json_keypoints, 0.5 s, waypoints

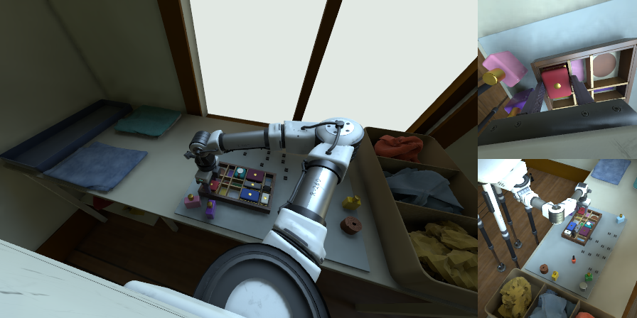R 574 228 63, 0 0 -100, 100 -1 0, 52. Base. Camera 246 21 621, 65 18 -74, 26 -97 0
{"arm": {"points": [574.2, 227.3, 182.8, 537.8, 228.0, 62.9, 609.5, 227.1, 62.6]}, "base": [0.0, 0.0, 0.000]}

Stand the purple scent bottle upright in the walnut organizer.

{"arm": {"points": [574.1, 227.4, 196.8, 535.7, 228.3, 76.9, 611.6, 226.7, 76.6]}, "base": [-0.3, 0.3, 0.000]}
